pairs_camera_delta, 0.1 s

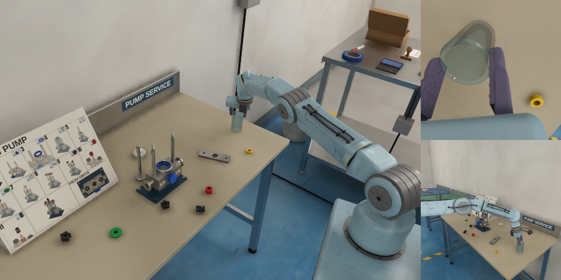R 145 -113 1651, 2 59 81, 97 18 -15, 48. Base. Camera 1752, 5 -80 -59

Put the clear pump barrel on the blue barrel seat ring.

position x=+1 y=-4 z=-3 grip=-9
